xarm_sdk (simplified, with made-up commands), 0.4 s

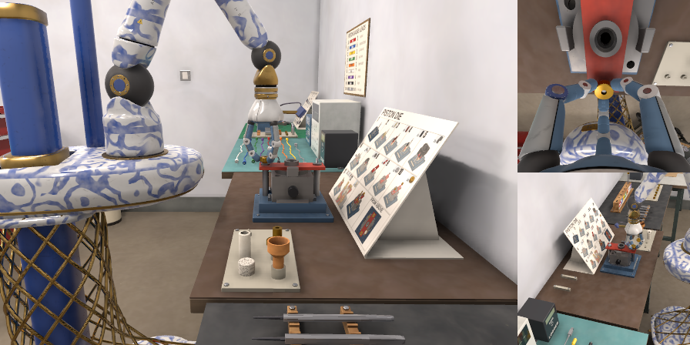R 389 -41 147, 0 1 -100, -68 -73 0, 24, tips 0 -19 146, 17 10 146, -19 10 147. Base. Camera 156 -967 337, 22 95 -24, 97 -23 -1
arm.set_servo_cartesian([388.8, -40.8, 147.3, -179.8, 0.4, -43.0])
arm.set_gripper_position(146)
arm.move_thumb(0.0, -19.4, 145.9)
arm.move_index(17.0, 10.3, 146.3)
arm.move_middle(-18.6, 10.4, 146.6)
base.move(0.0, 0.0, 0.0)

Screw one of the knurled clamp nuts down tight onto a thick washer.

arm.set_servo_cartesian([389.6, -40.6, 148.0, -180.3, 0.0, -75.9])
arm.set_gripper_position(57)
arm.move_thumb(0.0, -12.7, 143.0)
arm.move_index(6.5, 6.3, 141.9)
arm.move_middle(-7.8, 2.1, 140.5)
base.move(-0.2, 0.1, 0.0)
